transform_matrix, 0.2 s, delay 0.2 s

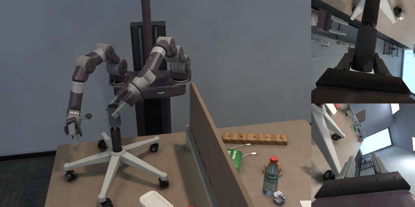R 638 -336 201, 97 25 -1, 6 -20 98, 50. L 652 -141 348, 45 -71 -54, 85 53 0, 58. Base. Camera 2008 120 1146, -87 -4 -49, -2 100 -5
right matrix: -0.239 0.057 0.969 0.638 0.948 -0.201 0.245 -0.336 0.209 0.978 -0.006 0.201; gripper: 0.050
left matrix: -0.287 0.846 0.448 0.652 0.457 0.532 -0.712 -0.141 -0.842 0.000 -0.540 0.348; gripper: 0.058
base: 0.000 0.000 0.000

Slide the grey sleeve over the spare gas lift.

left matrix: -0.287 0.847 0.448 0.654 0.457 0.532 -0.712 -0.144 -0.842 0.000 -0.540 0.331; gripper: 0.055
